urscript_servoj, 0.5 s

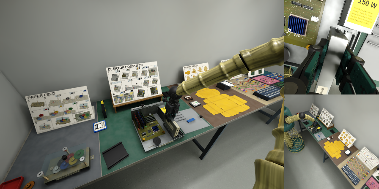R joints 139 40 18 120 -70 -44 37, 636 -312 133, 4 0 -100, 20 -98 1, 25. Torso joints 720. Base. Head -10 35. Camera 137 -16 726, 81 -14 -58, -17 -98 0
servoj([2.4259, 0.6936, 0.3093, 2.0901, -1.2256, -0.7653, 0.6424])
rq_move(198)
set_torso([0.720])
set_base([0.000, 0.000, 0.0000])
set_head([-0.1745, 0.6122])

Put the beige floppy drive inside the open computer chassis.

servoj([2.4154, 0.6896, 0.2928, 2.1011, -1.2552, -0.7300, 0.6625])
rq_move(255)
set_base([0.000, 0.000, 0.0003])
set_head([-0.1725, 0.6115])
